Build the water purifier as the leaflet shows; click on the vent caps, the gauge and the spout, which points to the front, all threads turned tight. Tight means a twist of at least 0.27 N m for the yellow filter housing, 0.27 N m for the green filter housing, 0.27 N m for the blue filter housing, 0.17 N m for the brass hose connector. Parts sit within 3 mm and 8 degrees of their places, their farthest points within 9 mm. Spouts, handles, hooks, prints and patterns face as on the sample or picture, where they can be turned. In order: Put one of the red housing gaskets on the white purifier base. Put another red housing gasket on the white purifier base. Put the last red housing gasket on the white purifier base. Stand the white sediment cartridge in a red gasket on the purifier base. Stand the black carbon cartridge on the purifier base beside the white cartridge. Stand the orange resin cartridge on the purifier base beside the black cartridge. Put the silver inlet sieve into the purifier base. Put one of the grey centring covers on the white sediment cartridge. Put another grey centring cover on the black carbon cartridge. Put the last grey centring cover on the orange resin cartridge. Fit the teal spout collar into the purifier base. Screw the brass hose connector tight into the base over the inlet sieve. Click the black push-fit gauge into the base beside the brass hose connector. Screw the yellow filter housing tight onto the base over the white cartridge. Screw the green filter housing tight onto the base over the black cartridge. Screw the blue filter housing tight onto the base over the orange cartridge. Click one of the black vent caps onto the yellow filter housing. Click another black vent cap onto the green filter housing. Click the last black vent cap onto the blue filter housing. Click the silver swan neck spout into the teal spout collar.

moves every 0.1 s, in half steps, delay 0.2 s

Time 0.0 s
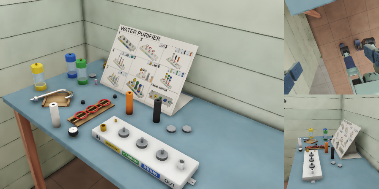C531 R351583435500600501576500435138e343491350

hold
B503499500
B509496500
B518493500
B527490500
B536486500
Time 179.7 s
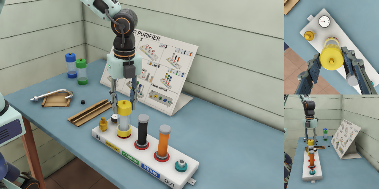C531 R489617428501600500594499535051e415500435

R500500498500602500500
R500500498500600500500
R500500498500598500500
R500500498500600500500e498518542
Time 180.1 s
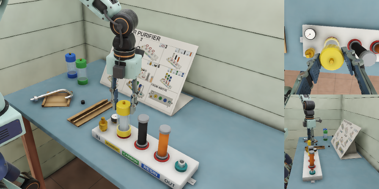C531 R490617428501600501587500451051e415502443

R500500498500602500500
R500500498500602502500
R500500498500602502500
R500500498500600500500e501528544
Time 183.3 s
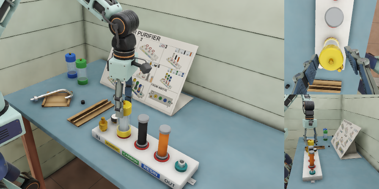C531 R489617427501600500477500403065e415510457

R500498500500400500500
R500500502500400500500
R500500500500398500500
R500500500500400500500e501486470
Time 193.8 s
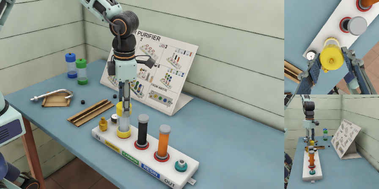C531 R490618428501600500516500401050e415507452

R498500498500604500500e501534546
R498500498500606500500
R500500498498606500500
R500500498498606502500e503544545
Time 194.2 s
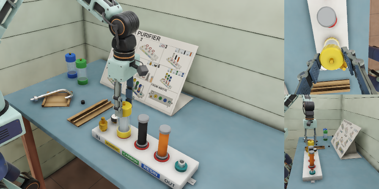C531 R489618428501600500443501418052e415513461

R500502496498608500500
R500502498500602500500
R498502500500564500500
R500502500502526500500
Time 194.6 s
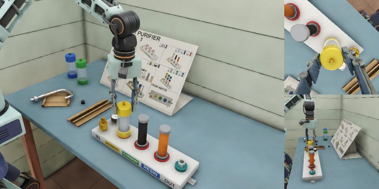C531 R489618427501600499401501489051e417524471

R500502500500508500500
hold
hold
R500502500500504500513
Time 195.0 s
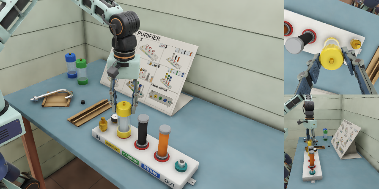C531 R489618427501600500400501507051e417524472

hold
hold
hold
R500496500
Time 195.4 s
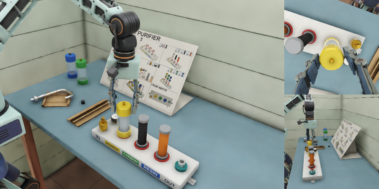C531 R489618427501600500400501508064e417525472

R500480500e494498501
R498460502e488490499
R493442509500492500500e476478496
R488432519500482500500e465470492
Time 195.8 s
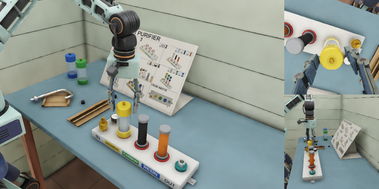C531 R490616427501600500400501509064e416524472

R473436545500466500500e442466494
R461446570500450500500e424466498
R451460587500438500500
R449472589500430502506
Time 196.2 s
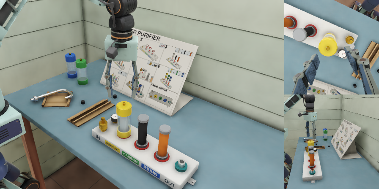C531 R485601435501600500401501490064e403516471

R451480585500426502500
R453486582500424502500e440474480
R456490576500422502500e450478477
R458494574500422500500e457476471
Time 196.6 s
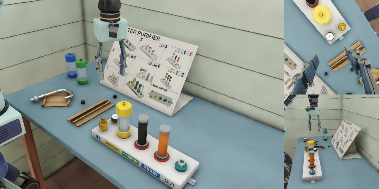C531 R475595454502600500419501441070e387510468

R461494570502424500500e465476470
R461496570502424502500
R463498569500426502500
R463498567500424500500
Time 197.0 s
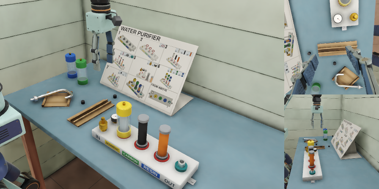C531 R465594470502600500466501406070e378505462

R461500564502424500500
R463500565502426500500e492490483
R463502569500424500500
R461506568500424500500
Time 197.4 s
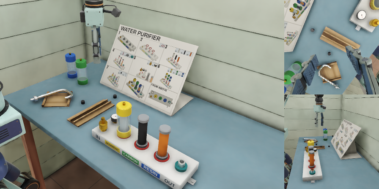C531 R457594485501600501524500403070e375502457

R461506568500424502500
R461506568500426502500
R458510572502424500500e499506510
R456512576502424500500
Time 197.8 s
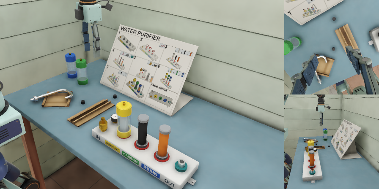C531 R450594498501600500568499427070e376501456

R456516578500424500500
R455522582500426500500
R451532585502428500500
R451542583502434500500e498530540
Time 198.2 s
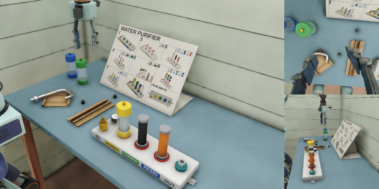C531 R439598517501600500599499484070e376504461

R461556568502446500500e497534544
R471566551502460500500
R485556527502476500500
R495540510502490500500
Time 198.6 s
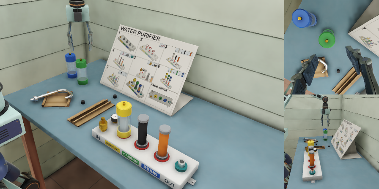C531 R430608534501600501596499529070e376512470

R500520500
R500506500
R500500500500500500500
hold
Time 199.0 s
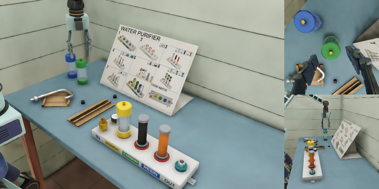C531 R429616536501600501593499537070e376513472

hold
R498506500500500502500
R496514502
R498526502
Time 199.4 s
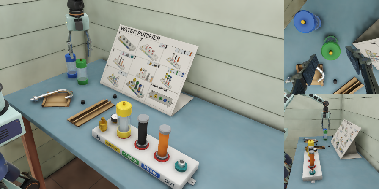C531 R429616536501600501593499537070e377513472

R498536500
R500540500
R500536500
R500524500
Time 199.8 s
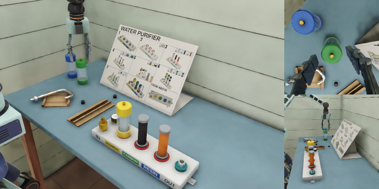C531 R428621536500600501593500537070e377515474

R500514500
hold
R500502500
R500500500500500500470
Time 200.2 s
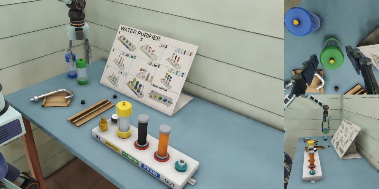C531 R428627536500600501593500537070e378517476

hold
hold
hold
hold
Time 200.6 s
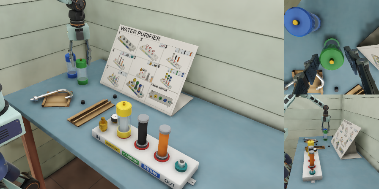C531 R428627536500600501593500537051e378517476

hold
hold
hold
R500480498e490494495
R503458494500498500500e491486485
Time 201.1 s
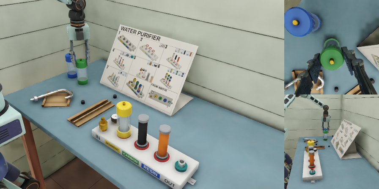C531 R428627536500600501593500537051e378517476

R514438477
R529430457500496500500
R541432436500494500500
R550442421500492500500
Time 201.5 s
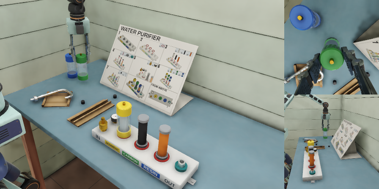C531 R431615531500600501592499539051e378511470

R555452415498492500500e519462450
R557458413498490500500e519470454
R557460413498488500500
R557460411498488500500
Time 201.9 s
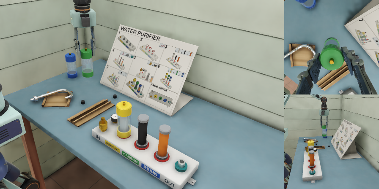C531 R441605516500600502590499544051e381504460

R557462411498488500500
R557464413500488500500
R557462413500488500500
R557462411498488500500e516488465
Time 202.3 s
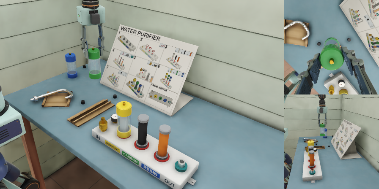C531 R454597496500600501585499552051e386498448

R557462413498486500500e515490473
R557462413498486500500e517492474
R557464411498486500500e519494476
R557464411500486500500e520498480
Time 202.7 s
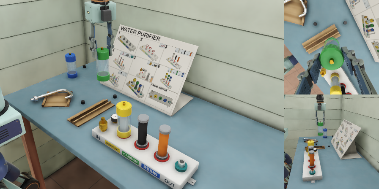C531 R466588477500600501580499560051e390494439

R559466414500488500500
R560468410498488500500
R560472410498488498500
R560474410498488498500
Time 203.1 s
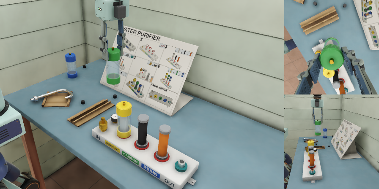C531 R479581457500600501573499568051e395494435

R560482408500490500500
R562490408500490500500e551516509
R562498408498490498500e555520510
R559508412498492498500
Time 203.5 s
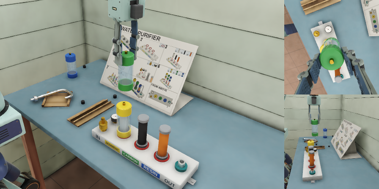C531 R492576436500600501567500574051e403495434

R552528421498494498500
R543544436500496498500
R524544462
R507536487
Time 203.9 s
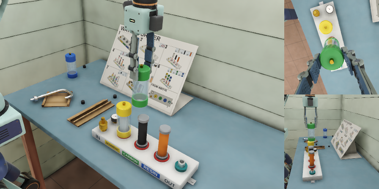C531 R505581416500600500563500578051e419502435

R500520500
R500506502498498500500
hold
R500498500500500500500
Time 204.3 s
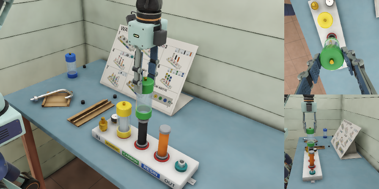C531 R506586414501600500562500578051e421503435

hold
R498500500e499496490
Re497490474
R500500500e496488465
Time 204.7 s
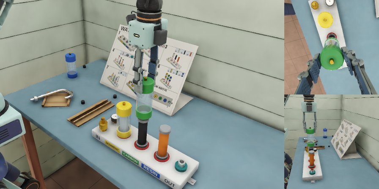C531 R506586414501600500562500578051e421503435

Re498490466
Re498490466
Re497492468
Re499494470
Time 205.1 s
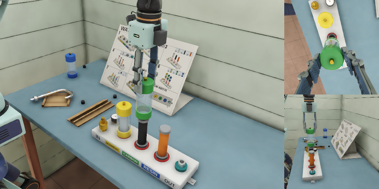C531 R506586414501600500562500578051e420500427

hold
R500498500
hold
hold
